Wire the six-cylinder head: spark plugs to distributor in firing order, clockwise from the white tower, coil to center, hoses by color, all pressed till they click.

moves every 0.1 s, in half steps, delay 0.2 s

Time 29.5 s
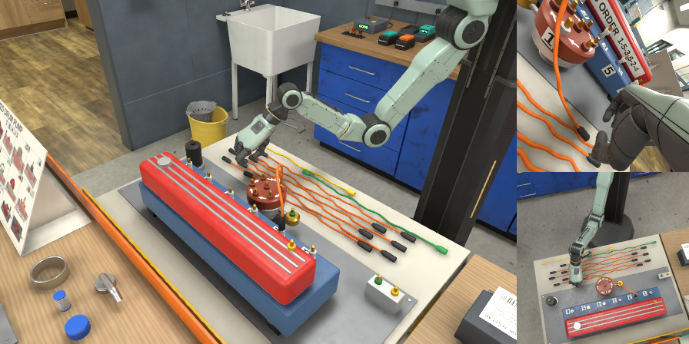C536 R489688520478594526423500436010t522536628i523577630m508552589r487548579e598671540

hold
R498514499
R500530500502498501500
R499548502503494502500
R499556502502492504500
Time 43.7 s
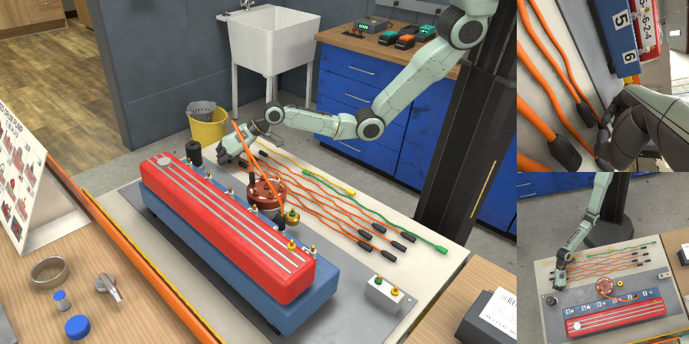C536 R467706545457583535429493430002t521539628i524570631m508552585r486549575e596670549

R499440497496502500500m500500496r500501497
R502416489490504497500t505528483i506473481m500500496r500501497
R504416465474510492500t504524486i505476484r500501497
R507432439457518487500t505525485i505475483m500500497r500501497
R509444424447524484500t506528483i506473481m500501497r500501497
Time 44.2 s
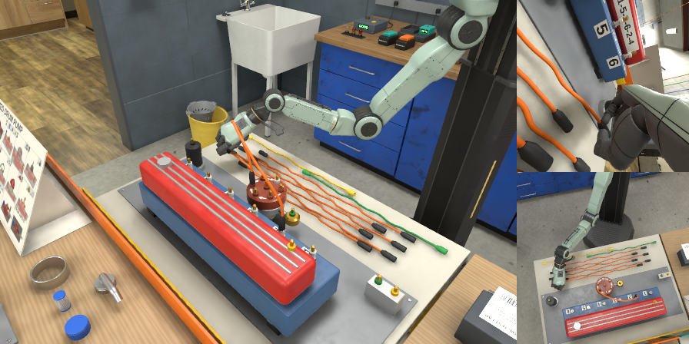C536 R468690541460587528426488433002t520540629i524570632m508552579r486550571e592667549

R510448423444524482500t506525485i505475483r500501497
R510450423443524483500t506527483i505473480m500501498r500501498
R510448423443524483500t507530480i507471477
R508450422442522481500t507532479i507470476m500501500
R508450422443522479500
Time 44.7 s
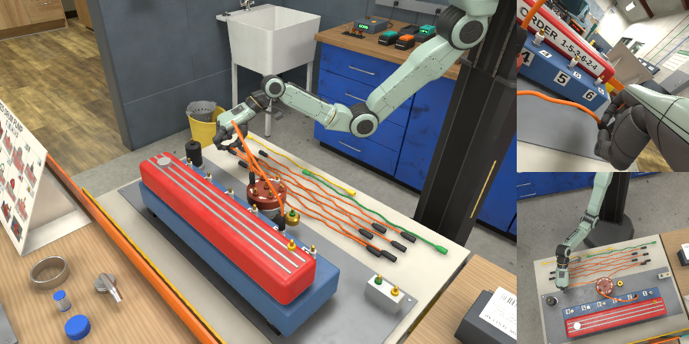C536 R472674516478596481410473466002t520540629i525570632m508554575r486552567e588664546

R508450422445522480500
R508450422445520480500
R505450422443520479500
R505452422444520477500
R506452421444520477500
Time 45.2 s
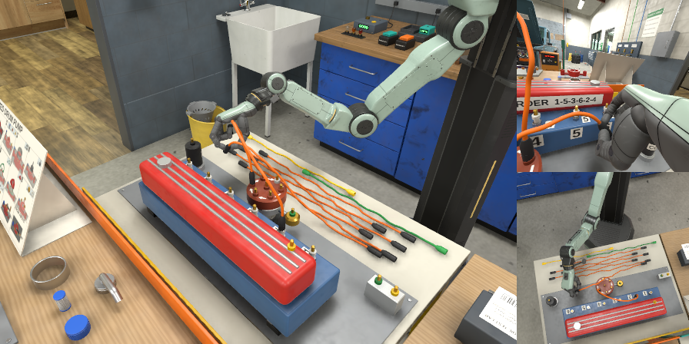C536 R474661494487580441402481495002t519541628i524570632m508554576r486552567e587662542

R508452417446518478500
R510470411459514483500
R514492404477508492500t508528482i506471478
R514508404t508525486i506474482m500500499
R513514413t506522488i504477485m500501498r500501499
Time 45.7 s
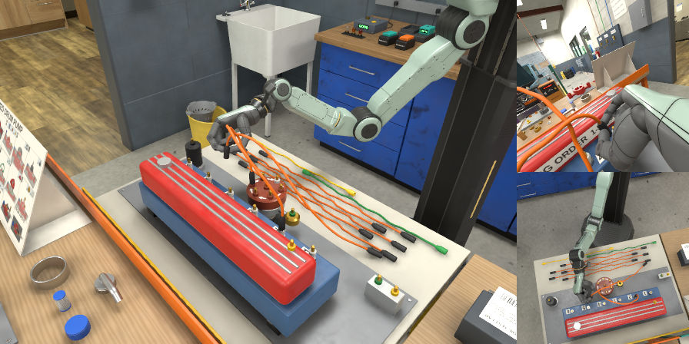C536 R476651469488552416401500514002t519541628i525570632m508554576r486552567e588662534

R511514437500500500500t506520490i504479487
R508514463t506523488i505477485
R503510483t506520490i504479487m500499500
Rt506523488i505477485m500499501r500500501
Rt507526485i506474482
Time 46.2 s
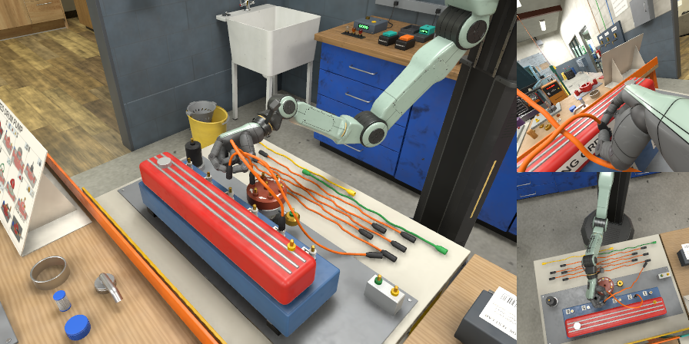C536 R478654454488552415401500514003t519541629i524570632m508555574r486553566e590662527

Rt506523487i505476484
Rt506519490i504480487m500500499r500500499
Rt506517492i504482489m499500500r500500499
Ri503482489
hold
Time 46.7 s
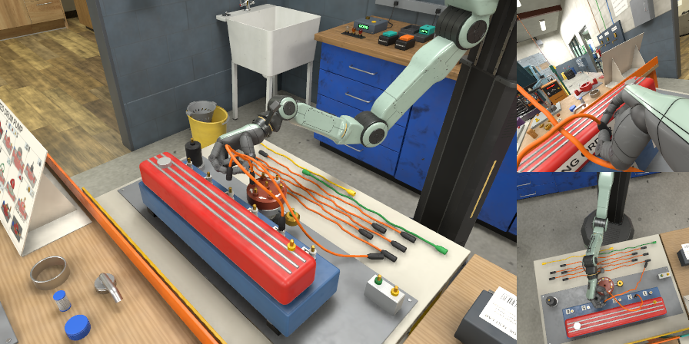C536 R478654454488552415401500514002t519540629i524569632m508554574r486552566e590662527

Rm501500501r500499501
Rt506520490i505480487
Rt506524487i505477484
Rt507525486i506475483
Rt506522489i505478486r500501500
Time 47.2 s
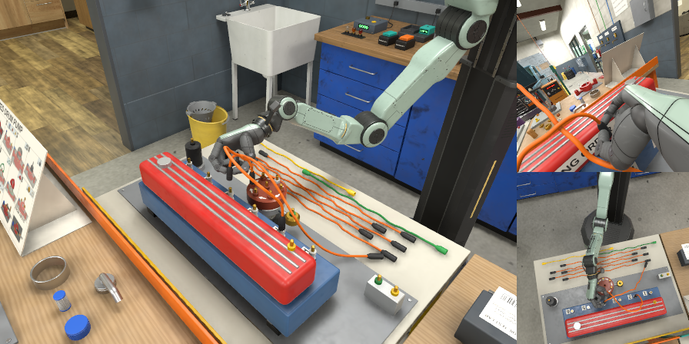C536 R478654454488552415401500514002t519540629i524569632m509554575r486552567e590662527

R500506500498504496500t506518492i504482489m500500499
R498516499494508490500
R498526499495508488500t505517492m499500500
R500532500496506491500
R500530500497508494500t505521489i505480487m500500501r500499500
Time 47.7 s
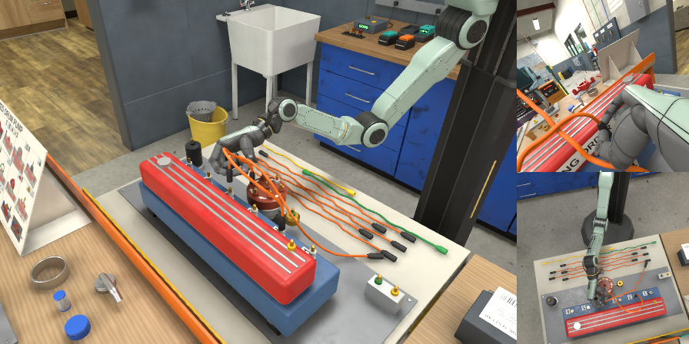C536 R478657454488550414402506517003t520540629i524569633m508554574r486552567e590663527

R500522500499510497500t505524486i505477484
R499516502500500500500t506527484i506474481
R499514502499486502500t507530482i507472479
R499516502498492503500t507532479i507470476
R499520502497508505500t507534478i507469475
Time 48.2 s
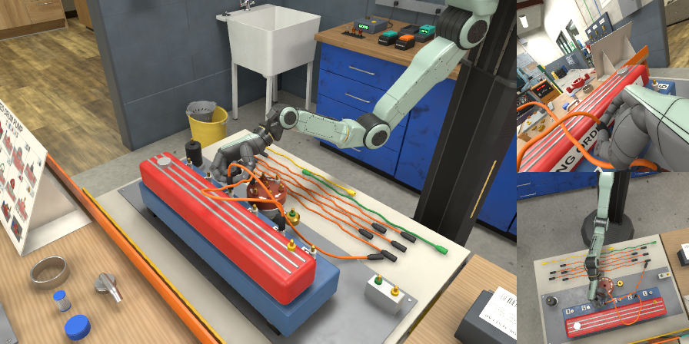C536 R478662454489550414402509518003t520540629i525569632m508554575r486552567e591663527

R500520500498512503500
hold
hold
hold
hold
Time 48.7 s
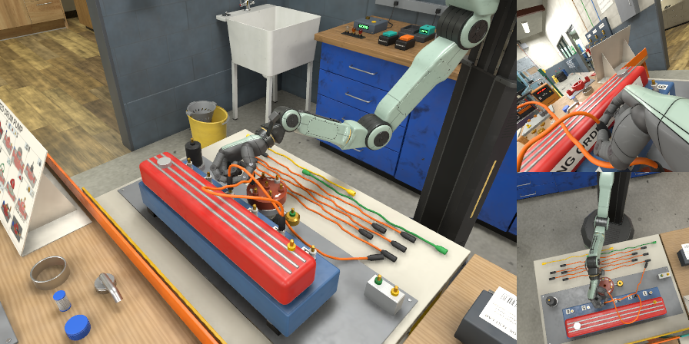C536 R478662454483548414403507523003t521540630i525569632m508554575r486552567e593665527

hold
hold
R497510501
R497500501
R497484501
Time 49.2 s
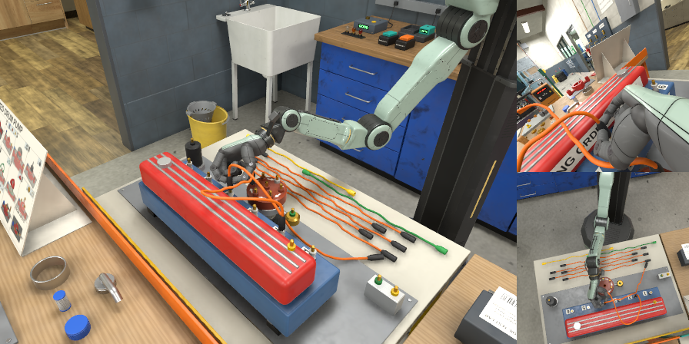C536 R478662454484548414403508523002t521540630i525569633m508554575r486552567e593665527

R500468500
R502466501
R500474500t508530481i507470477r500501500
Rt508526484i506473480m500501498r500501498
Rt508522488i505476484
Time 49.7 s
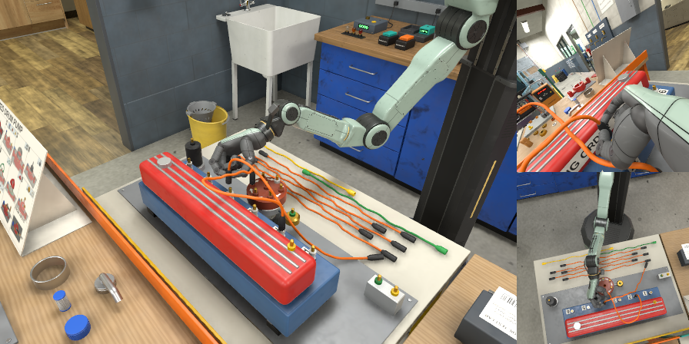C536 R478656454484548414403507523001t517542629i524570633m508554575r486552567e592663526

R501500498t507518491i504480487
Rt507517492i504481488m500499500r500500501
Rt507519490i505479486m500499501
Rt507522488i505477484
Rt508525485i506474481m500500501
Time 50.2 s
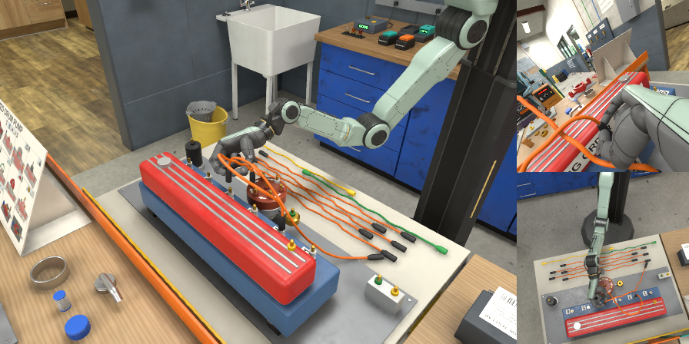C536 R478655454484548414403507522002t518541629i524570633m508555574r486552566e592663526

Rt508528483i507471479m500500501
Rt509531481i508469476r500499501
Rt510533478i508467473
Rt509530481i507469476
Rt508526485i506472480m500501498r500501498
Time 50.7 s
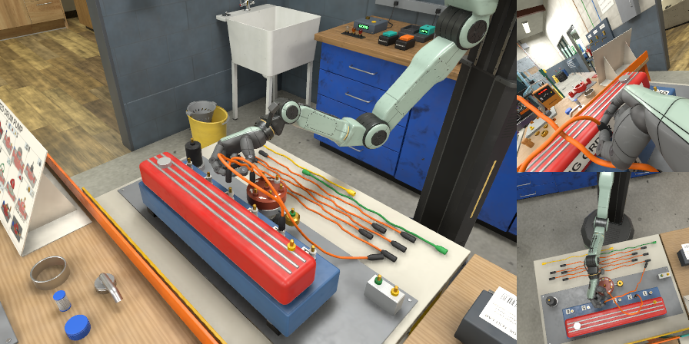C536 R478655454484548414403507522001t517542629i524570634m508554575r486552567e592663526

Rt508522488i505476483m500501497
Rt508518491i504479487
Rt507517492i503481488m500499500
hold
Rm500499502r500500501
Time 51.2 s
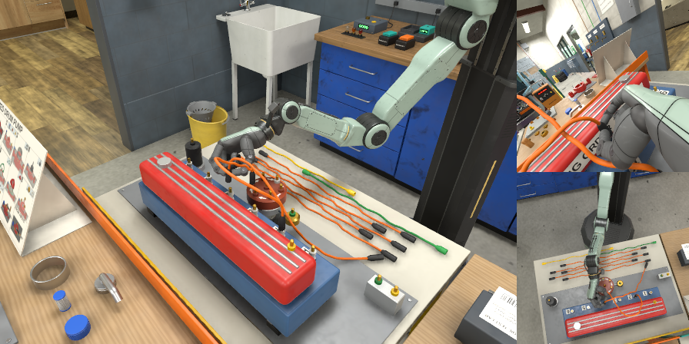C536 R478655454484548414403507522002t517542629i525570634m508555573r486552565e592663526

R501500498
hold
hold
R500502500497496494500t507520489i502478485m500500501r500499501
R499508502497492485500t508523487i503475482
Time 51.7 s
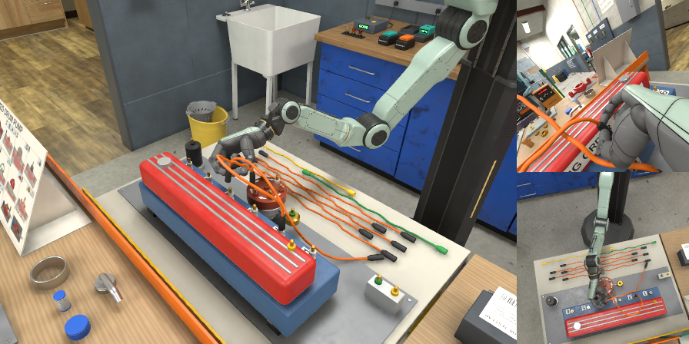C536 R478655454484548414403507522001t518542629i527569634m508554574r486552566e592663526

R498520503499488481500t507520490i502479486
R501530503498490483500t507517492i503481488r500501500
R501526503497500489500t507520489i504478485
R502518501500506496500t508524487i505475483
R503514499500494500500t507527484i506473480
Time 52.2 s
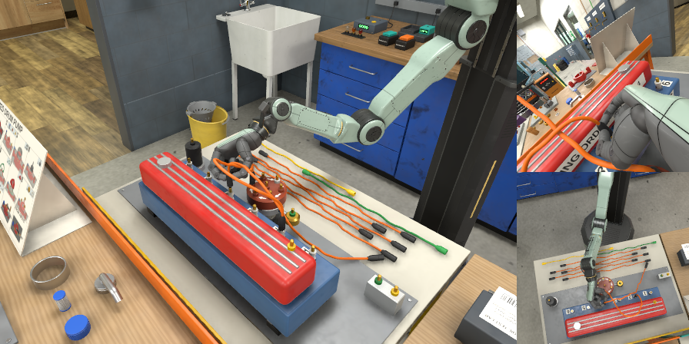C536 R478661454496547412404521516002t518541629i524569633m508554575r486552567e588660527

R500514500499484502500t508530481i507471477r500499500
R499516502498496503500t509532479i508468474
R501518498495512504500t509533478i507467473
R504514498496512502500
hold
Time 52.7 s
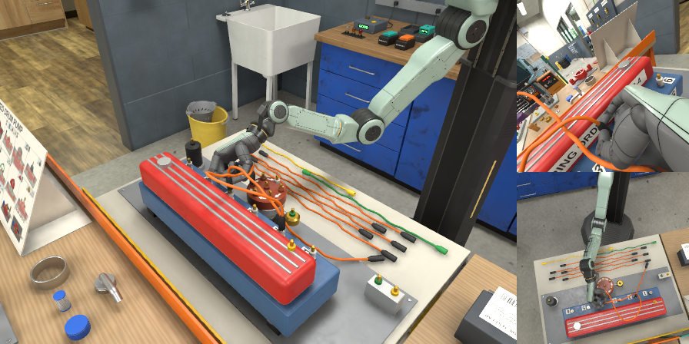C536 R478663454496546411403520515001t518542629i524569633m508554575r486552567e589661528

hold
hold
R501510503
R500514500492498502500
R499522497478492506500
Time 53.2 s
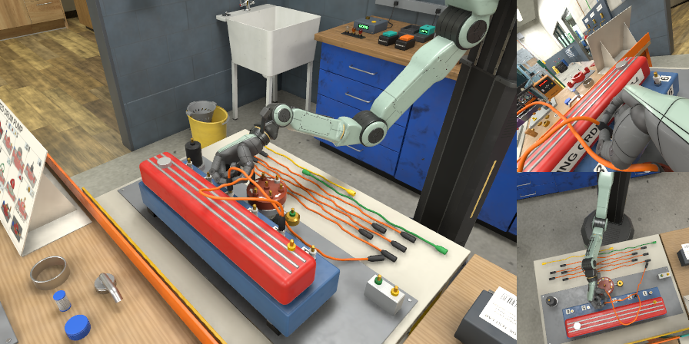C536 R478663453494545411403520516000t518542628i525570633m508554575r486552567e589662528

R500528500477502508500
R501534498484524507500
R500532496493518505500
R500528496496488502500
R497530494497466501500
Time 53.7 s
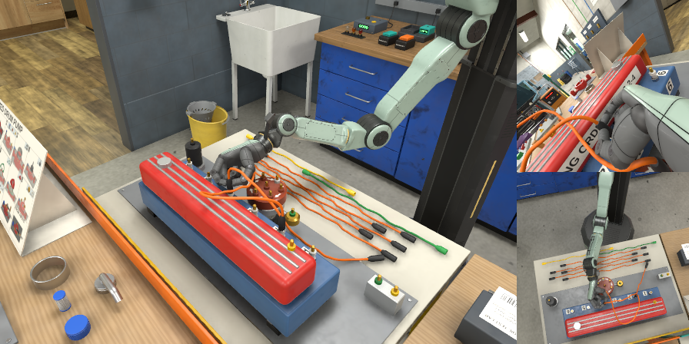C536 R478664454485533407404517522001t519542629i525569633m508554575r486552567e595666529

R496530495497466501500
R500528496497494501500
R503528495497522501500
R506528494497534501500
R503528495497522501500
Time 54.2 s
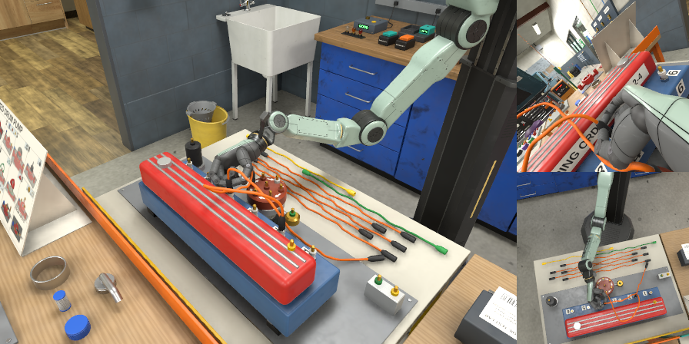C536 R478664454489533406403516517001t520542629i525569632m508554575r486552567e592665530

R501528494497492501500
R499528495498470499500
R498528496500464500500
R500522496502486497500
R503516499505514491500
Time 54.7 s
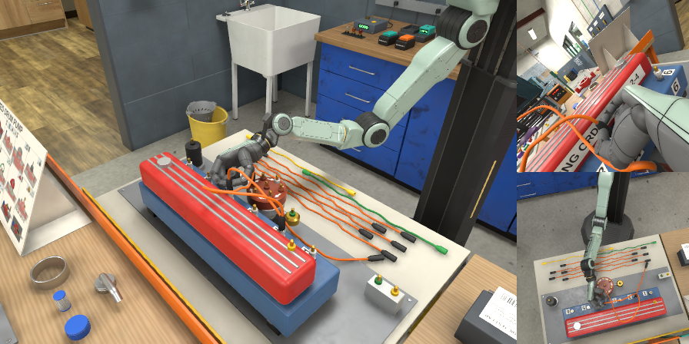C536 R478665454498533406402516507001t520542629i525569632m508554575r486552567e590663531

R504510500504516493500
R503504502502506497500
hold
R502504501
hold
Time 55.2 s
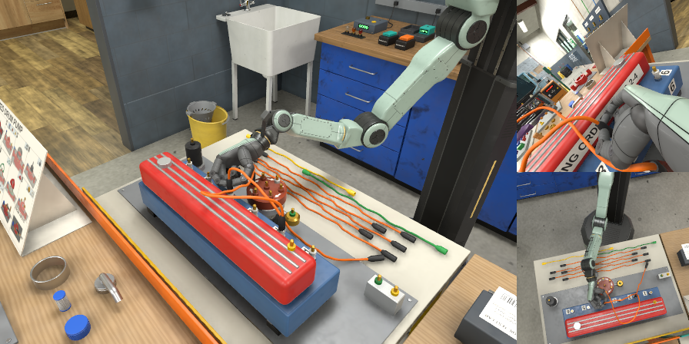C536 R478664454493537407403521515000t519542628i525569633m508554575r486552567e591664529

hold
hold
R501514498489496507500
R500522496478496515500
R500528496483514513500
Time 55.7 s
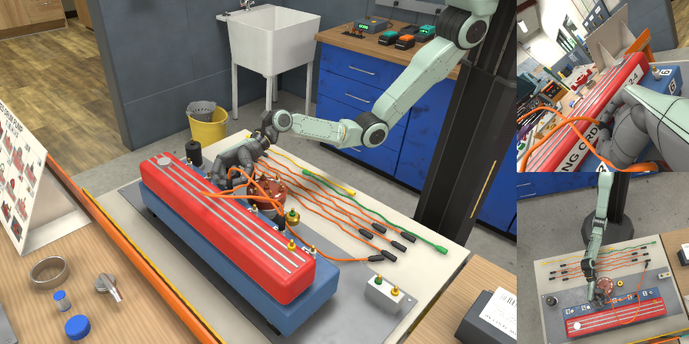C536 R478664454494531405402518513001t519542628i525569633m508554575r486552567e592664530

R500530496491528508500
R501532494495508504500
R498532492497480501500
R497532494497466501500
R499532495497470501500
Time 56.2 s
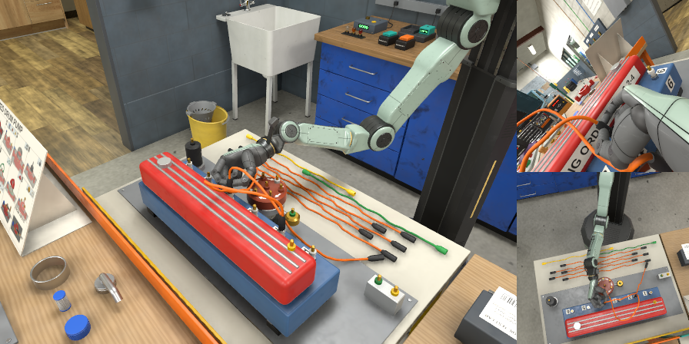C536 R478664454491525404402514513001t521542629i525569632m508554575r486552567e595667530

R501530494499494502500
R504530493500520500500
R504530493499532497500
R502524492498532499500
R501524491500512500500
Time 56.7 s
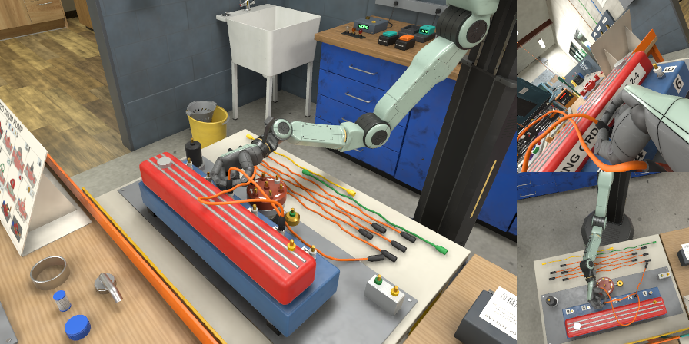C536 R478665454484524404403513520001t520542629i525569632m508554575r486552567e596668531

R498524492501488498500
R498524492501474498500
R498524492501472498500
R500518493505490496500
R503512495508514491500
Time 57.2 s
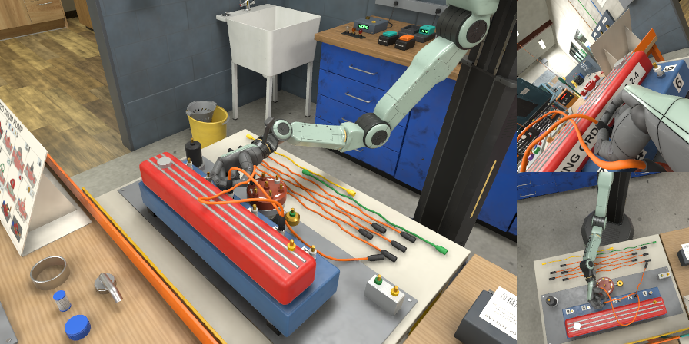C536 R478665454498524403401513505001t521541629i525569632m508554575r486552567e592665532

R503504495509518489500
R502498497509510489500
R501496498508504491500
R501496498
hold
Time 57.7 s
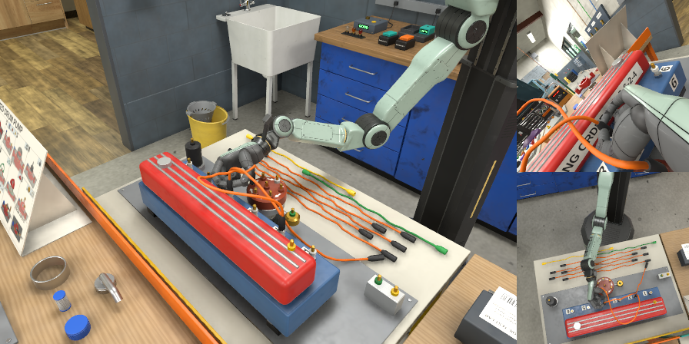C536 R478665454492529405403519514000t519542628i525569632m508554575r486552567e593666530

R501496498
hold
Rt508528482i506471478m500499502r500500502
Rt506514492i503485489m500499506r500498506
Rt504498499i499502496m499500509r500500508
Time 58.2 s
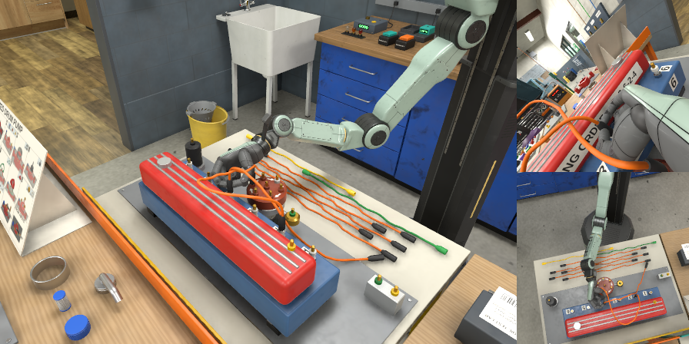C536 R478665454492529405403519514000t518542628i525569633m508554576r486551568e593666531

Rt503493500i496508498m499499512r500498510
Rt502493501i492510499r500498508
Rt503493501i496508500
Ri499502500
Rt504496500i500499500
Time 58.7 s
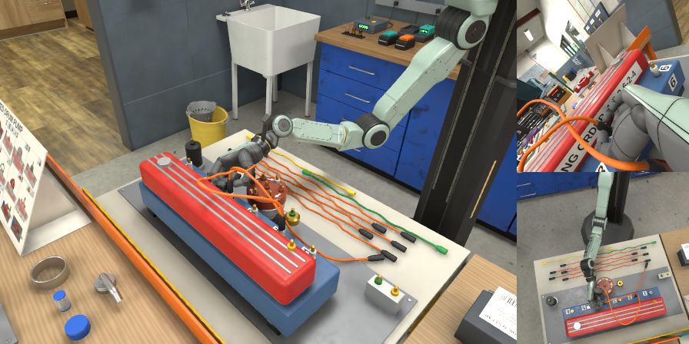C536 R478666454492530405403520514011t521535629i523579630m508552589r486548580e593666531

R502486504
R504476514
R499460541t503499501
R492440578
R510436591507492504500
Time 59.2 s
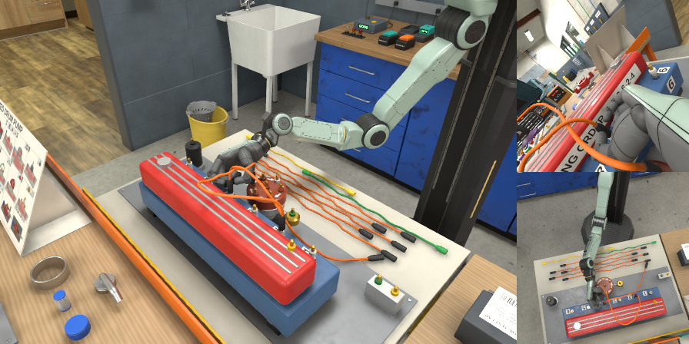C536 R477662460491529405403519514011t522535629i523578630m508552589r486548580e594666532

R546458577515478511500t501500500
R580488537520464518500t498501499
R608508493523452525500t498502499
R621520466523446529500
R624526453523444529500t499501500
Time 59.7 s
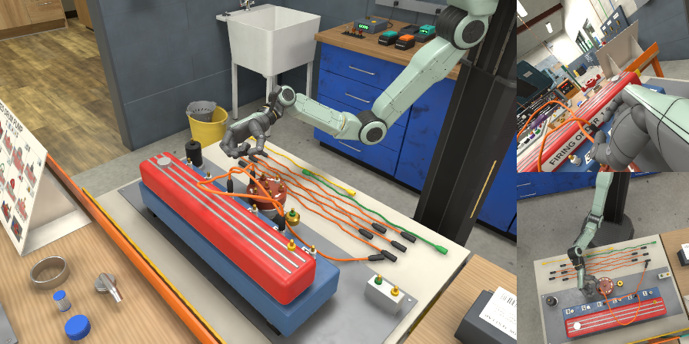C536 R497655471512544411401502488011t523535628i523578630m508552589r486548580e596670541

R620534444521442528500
R611542435521440528500
R606548427521438528500
R602550423519438527500
R600552422517438526500
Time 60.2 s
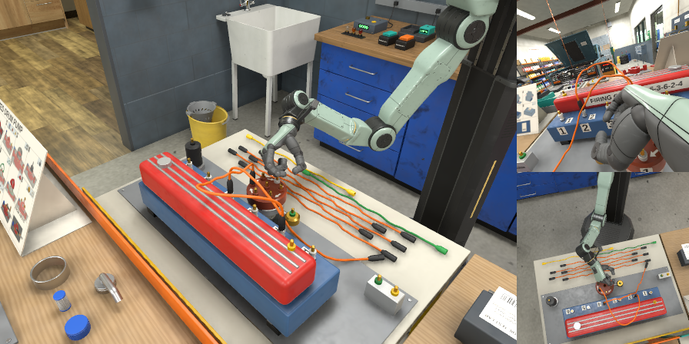C536 R526665458536565433420485442010t522535629i523578630m508552589r486548580e602673536

R597552420517438526500
R595554419518436529500
R595556419516436528500
R595554419516438528500
R596554421516440528500
